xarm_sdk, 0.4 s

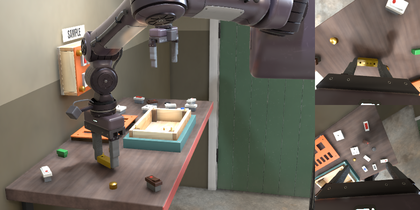R 452 -261 182, -1 0 -100, -40 -92 0, 110. L 475 262 25, 0 0 -100, 84 -54 0, 58. Base. Camera 98 1119 432, 26 -92 -28, -96 -26 -3
right.set_servo_cartesian([451.5, -261.0, 181.7, 179.9, 0.3, -23.6])
right.set_gripper_position(850)
left.set_servo_cartesian([474.6, 262.3, 25.3, 179.9, 0.2, 57.6])
left.set_gripper_position(449)
base.move(0.0, 0.0, 0.0)

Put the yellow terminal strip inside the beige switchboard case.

right.set_servo_cartesian([451.1, -261.5, 181.7, 179.9, 0.3, -23.6])
left.set_servo_cartesian([451.2, 185.3, 80.1, 179.7, 0.0, 41.0])
left.set_gripper_position(372)
base.move(0.0, -0.1, 0.0)
